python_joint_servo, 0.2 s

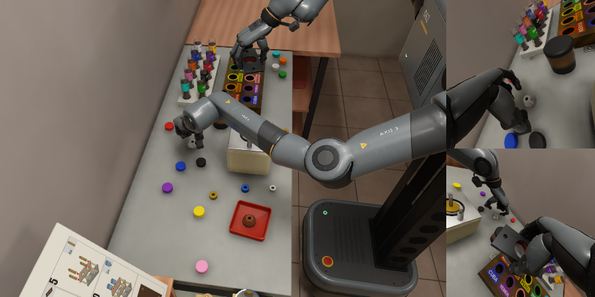R joints 53 82 -65 131 50 -53 56, 540 -172 1016, 1 0 -100, 94 33 1, 52, tips 16 9 123, 26 78 125, 6 77 125, -14 43 57. L joints 53 23 -52 62 61 -49 -9, 696 32 852, -1 1 -100, -67 74 1, 29, tips 17 -15 108, 27 -77 109, 6 -44 75, -13 -40 67. Torso joints 702. Base. Camera 472 717 1642, 12 -64 -76, -99 -16 -2
right.servo_j([0.930, 1.431, -1.128, 2.289, 0.876, -0.924, 0.973])
right.gripper.move(0.052)
right.move_thumb(0.016, 0.009, 0.123)
right.move_index(0.026, 0.078, 0.125)
right.move_middle(0.006, 0.077, 0.125)
right.move_ring(-0.014, 0.043, 0.057)
left.servo_j([0.921, 0.407, -0.916, 1.089, 1.065, -0.851, -0.158])
left.gripper.move(0.029)
left.move_thumb(0.017, -0.015, 0.108)
left.move_index(0.027, -0.077, 0.109)
left.move_middle(0.006, -0.044, 0.075)
left.move_ring(-0.013, -0.040, 0.067)
torso.move(0.702)
base.move(0.000, 0.000, 0.000)

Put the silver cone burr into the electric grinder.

right.servo_j([0.932, 1.430, -1.127, 2.291, 0.877, -0.927, 0.975])
right.gripper.move(0.037)
right.move_thumb(0.019, 0.030, 0.121)
right.move_index(0.026, 0.068, 0.124)
right.move_middle(0.006, 0.067, 0.122)
right.move_ring(-0.013, 0.043, 0.057)
left.servo_j([0.987, 0.317, -0.915, 0.897, 1.186, -0.829, -0.357])
left.move_index(0.027, -0.078, 0.109)
left.move_ring(-0.013, -0.040, 0.066)
